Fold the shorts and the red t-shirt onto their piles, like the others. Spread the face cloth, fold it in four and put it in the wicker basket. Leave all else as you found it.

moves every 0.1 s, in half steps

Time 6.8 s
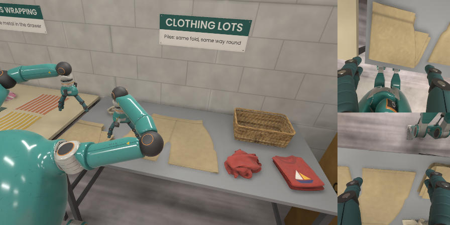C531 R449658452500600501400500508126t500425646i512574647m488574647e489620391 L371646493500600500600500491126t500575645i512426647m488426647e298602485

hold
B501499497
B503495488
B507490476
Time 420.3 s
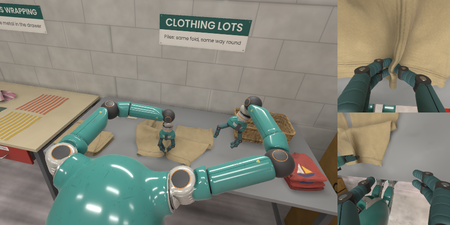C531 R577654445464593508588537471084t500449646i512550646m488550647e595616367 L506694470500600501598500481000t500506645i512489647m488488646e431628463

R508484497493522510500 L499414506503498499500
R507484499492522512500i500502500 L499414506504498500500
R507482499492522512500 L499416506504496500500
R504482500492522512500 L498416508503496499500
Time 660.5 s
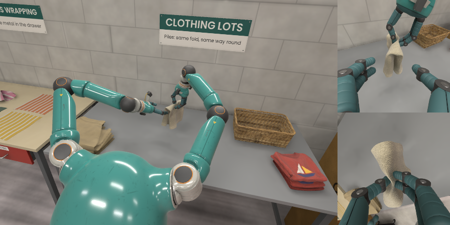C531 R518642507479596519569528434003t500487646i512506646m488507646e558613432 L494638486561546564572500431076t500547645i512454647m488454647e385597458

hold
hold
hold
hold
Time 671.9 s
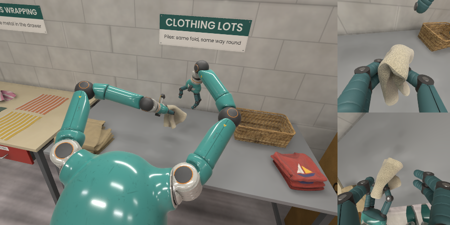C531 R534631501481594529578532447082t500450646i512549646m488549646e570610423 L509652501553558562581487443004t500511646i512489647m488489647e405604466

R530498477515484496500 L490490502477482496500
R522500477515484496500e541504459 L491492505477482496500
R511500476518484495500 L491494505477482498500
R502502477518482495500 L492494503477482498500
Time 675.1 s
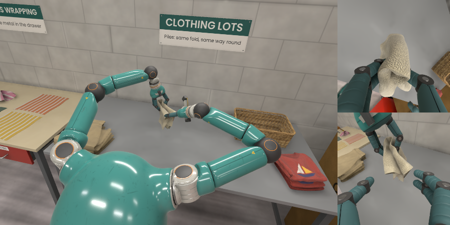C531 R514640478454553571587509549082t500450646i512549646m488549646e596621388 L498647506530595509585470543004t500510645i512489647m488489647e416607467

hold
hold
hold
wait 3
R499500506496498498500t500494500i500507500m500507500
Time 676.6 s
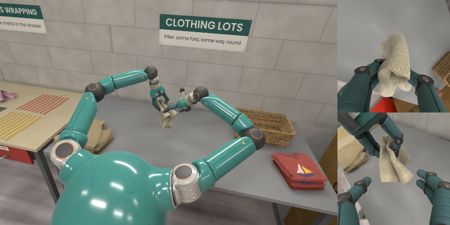C531 R512639488450570550580517557095t500443646i512555647m488555646e589621405 L498647506530595509585470543004t500510645i512489647m488489647e416607467

R498500510494496499500
R499500506
R501500503498500499500
R500500500
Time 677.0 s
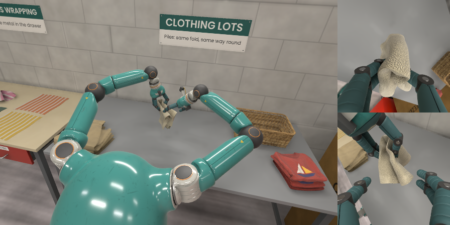C531 R512639489449571548580518558095t500443646i512555647m488555646e588621407 L498647506530595509585470543004t500510645i512489647m488489647e416607467

hold
R501500498502500501500t500506500i500496500m500495500
R508500493505498502500t500507500i500489500m500489500 L498500499498498499500
R516500485508498506500m500494500 L498498499496496498500
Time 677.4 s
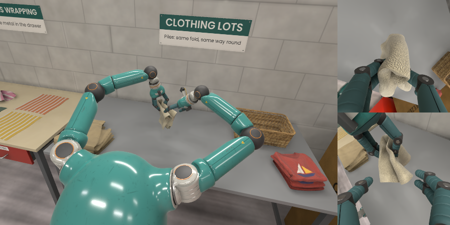C531 R513639488448570549579517559084t500448646i512549647m488549646e589622406 L498647505530595508585470544004t500510645i512489647m488489647e415607467

R525500479514498508500t500505500i500495500m500494500 L500496500496494498500
R530500472518496513500t500499500i500499500 L500494500495494498500
R530502472520496514500t500508500i500493500m500490500 L498492499495494498500
R526502477520496514500t500502500i500498500m500497500 L498490499495494498500
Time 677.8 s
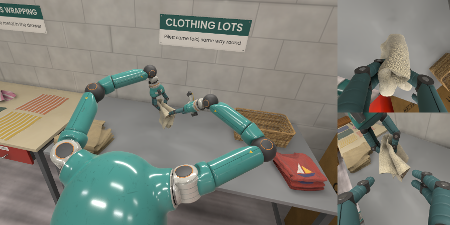C531 R519639483441557557576516563074t500453646i512544647m488543646e595624393 L498645505531595506582470548004t500510645i512489647m488489647e415607467

R516502485518496513500t500504500m500499500 L498490499493494497500
R509504491518496513500t500506500i500496500m500496500 L496490498492492498500
R504504495520496514500t500501500i500501500m500502500 L496490500490490498500
R503504499520496514500 L497488501491490496500
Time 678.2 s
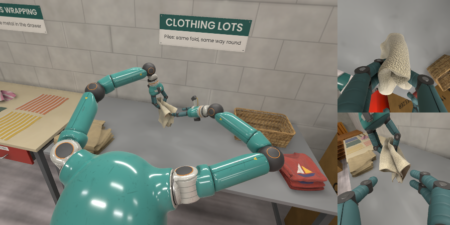C531 R521639481434542563573513567068t500457646i512542647m488542646e599627383 L497643505533594502578471555003t500510645i512489647m488489647e416606467

R500506500520496514500 L496488500491490496500
R500508500520496514500 L496486500491490496500
R500510500520496514500 L496484498489490495500
R502512501520496514500 L496484498489490495500
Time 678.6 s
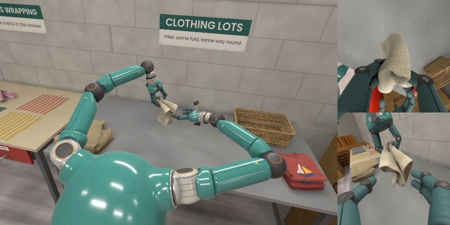C531 R521641481429525566570510571072t500455646i512544647m488544646e600631379 L496640505536593498573473563003t500510645i512489647m488489647e415606467

R501514503518496513500e507538494 L496482500491490496500
R501514503518496513500e505548498 L496482500491490496500
R501514503520496514500 L495480498489490495500e498490495
R500518504520496514500 L495482498488490497500e502494496
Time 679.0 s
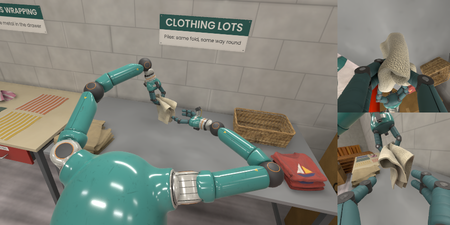C531 R521643482425508566566506574072t500455646i512544647m488544646e601642378 L495635505540592493567476570003t500510645i512489647m488489647e415605466

R502514505521498512500 L496472498491488496500e499492497
R500520504521496512500 L494482499491490496500e496496498
R499518506518496513500e481606507 L494482499491492496500
R501516507515498511500e477594507 L496484500493492497500
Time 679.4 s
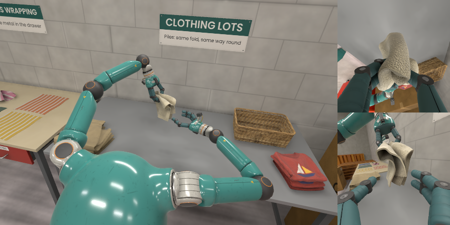C531 R522647483424492564564502577072t500455646i512544647m488544646e599663379 L494631504543590490562479576003t500510645i512489647m488489647e414604465

R502510505512500508500e478568505 L498484499495494498500
R501508503507500503500e483548503 L496490498496496498500i500522489
R499504502504500502500e490526502 L498494499
Re497508501 L499498502498498499500m500522489
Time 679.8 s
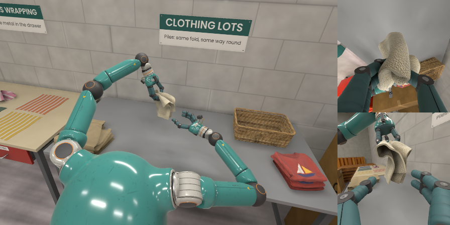C531 R522648484424487564564499577072t500455646i512544647m488544646e596675380 L494629504544589489560480578003t500510645i512489647m488489647e414603465

R500500500 L500498500
hold
hold
hold
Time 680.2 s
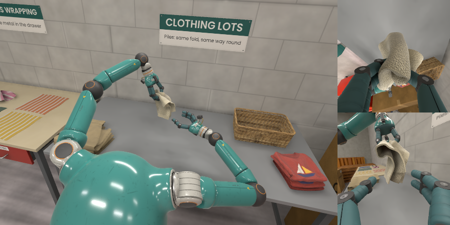C531 R522648484424487564564500577072t500455646i512544647m488544646e596675380 L494629504544589489559480578003t500510645i512489647m488489647e414603465

hold
hold
hold
hold
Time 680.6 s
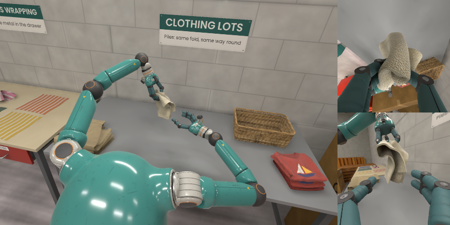C531 R522648484424487564564500577072t500455646i512544647m488544646e596675380 L494629504544589489559480578003t500510645i512489647m488489647e414603465

hold
hold
hold
hold
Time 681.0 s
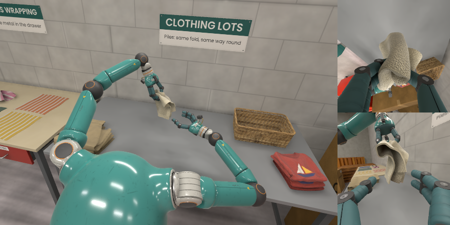C531 R522648484424487564564500577072t500455646i512544647m488544646e596675380 L494629504544589489559480578003t500510645i512489647m488489647e414603465

hold
hold
hold
hold
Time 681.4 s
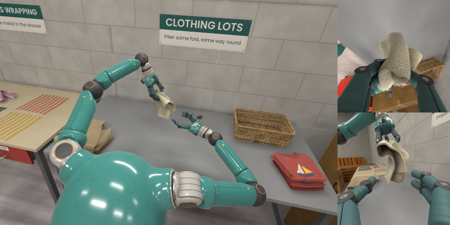C531 R522648484424487564564500577072t500455646i512544647m488544646e596675380 L494629504544589489559480578003t500510645i512489647m488489647e414603465

hold
hold
hold
R503500497495502498500 L502504501503498503500
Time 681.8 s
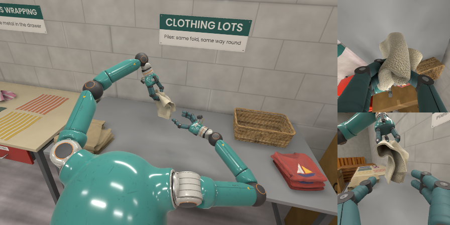C531 R522648484424487564564500577072t500455646i512544647m488544646e596675380 L494629504544589489559480578003t500510645i512489647m488489647e414603465

R510500493489504495500 L503506503506494507500
R517498488482506492500e523438478 L506510505507492510500
R521498488476508489500 L508514506508490512500
R521498488475508487500 L507514508509488515500
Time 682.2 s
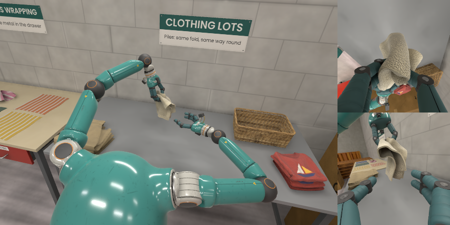C531 R526648482427502568568506573072t500455646i512544647m488544646e600661376 L495632506537593497556481581003t500510645i512489647m488489647e417602464

R523500488475510487500 L506514507510488516500
R521502488475510488500 L507516508510488516500
R522500490475510488500 L507516508509488513500
R522502490475510487500 L507516508509488513500
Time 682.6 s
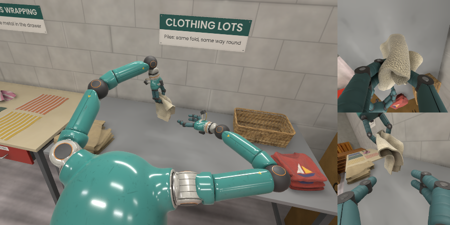C531 R531649479434522571575513565072t500455646i512544647m488544646e602639371 L496636508526596507551480584003t500510645i512489647m488489647e421600463

R522502490475510487500 L507516508509488515500
R522502490475510488500 L507518508509488515500
R523504493475510488500 L507518508511488514500
R521504497475510487500 L507518510511488514500
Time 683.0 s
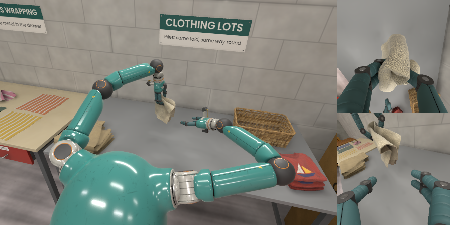C531 R536650478442541570581517557072t500455646i512544647m488544646e601627368 L497640509514598516545479587003t500510645i512489647m488490647e427600461

R521504497475510487500 L507518510509488513500
R521504498475510488500 L507520508508490510500
R521504498475510488500 L507520508508492506500
R520506500475510488500 L507520510507492503500
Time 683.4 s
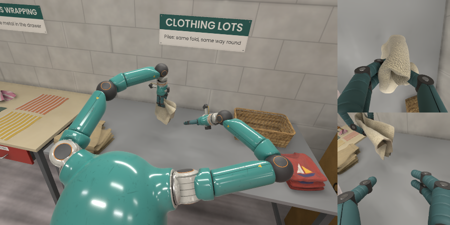C531 R541652477452559565586519547072t500455646i512544647m488544646e600627372 L499644512506597523540477589003t500510645i512489647m488490647e432601460

R522506501475510487500 L505522509508490502500
R521506498475510487500 L505522509508490502500
R521508498475510487500 L507522510508492502500
R520510500475510487500 L507522510508492502500
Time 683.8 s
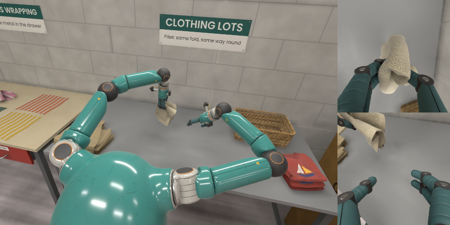C531 R545654477463575555591518536072t500455646i512544647m488544646e600628379 L500649514503596529535472589003t500510645i512489647m488490647e433602460

R520510500475510488500 L507524510508492502500
R520510500475510488500 L505524509509490504500
R519512502475508487500 L505524509509490504500
R519514502475508487500 L507524510508492502500
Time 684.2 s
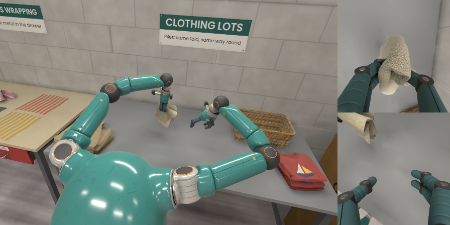C531 R550657476474587542595516527072t500455646i512544647m488544646e598629388 L501654516499594535529467590003t500510645i512489647m488490647e436603460

R519514502475510487500 L507526510508492502500
R519514502475510487500 L507526510508490502500
R519514502477510487500 L507526510508490502500
R517514501478510490500e484486530 L505522509507492503500
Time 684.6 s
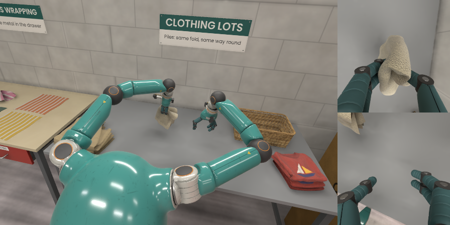C531 R555660477485595527598511517072t500455646i512544647m488544646e595630397 L502660518495591540524462589003t500510645i512489647m488490647e439606460

R514512502482508492500 L503518508505494502500
R510506502488506492500 L502514505504496500500
R505504502492504494500 L503508503504496500500
R504504500495502498500 L501506503
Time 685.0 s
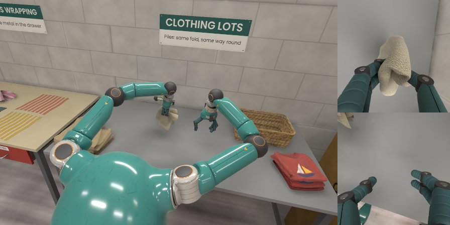C531 R557662477491598519599507512072t500455646i512544647m488544646e593628402 L503663519493590543522460589003t500510645i512489647m488490647e441608460

hold
R500502500 L500500500
hold
hold
hold
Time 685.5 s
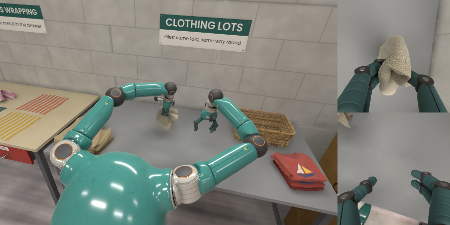C531 R557662477491598518599507512072t500455646i512544647m488544646e592628402 L503663520493590543522460589003t500510645i512489647m488490647e441608460

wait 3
L500502500
L498510499503500499500
L499520497508500497500
L496530494511500494500
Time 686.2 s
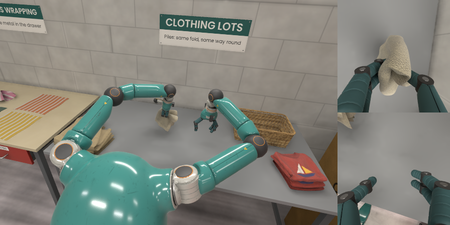C531 R557662477491598518599507512072t500455646i512544647m488544646e592628402 L503666519494588546521456587003t500510645i512489647m488490647e439608461

L496538489514502493500e473484505
L495540487514502493500
L497536483515502491500
L494536480514502493500
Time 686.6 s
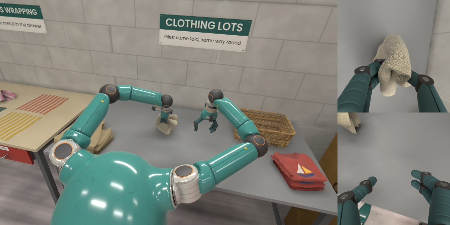C531 R557662477491598518599507512072t500455646i512544647m488544646e592628402 L502674516500583556520445581003t500510645i512490647m488490647e434605462

R500498500 L494532475512502492500
L491530472512502492500
L491528467512502492500
L492528465512504492500
